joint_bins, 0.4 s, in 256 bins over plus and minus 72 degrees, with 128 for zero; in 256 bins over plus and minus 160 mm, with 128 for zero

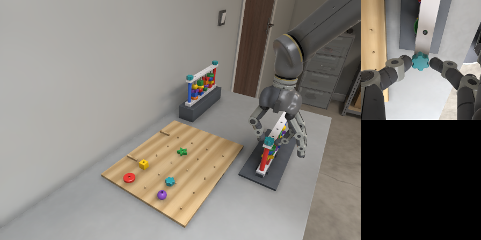R joints -21 26 -44 119 12 52 128, 496 -131 167, 0 0 -100, -100 1 0, 29, tips 0 -27 176, 30 95 177, 0 25 178, -30 94 176. Torso joints 779. Base. Camera 469 536 595, 40 -76 -52, -88 -47 1

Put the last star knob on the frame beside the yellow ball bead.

127 127 127 128 126 129 128 54 128 128 128 128 147 116 128 127 128 128 147 116 128 128 128 128
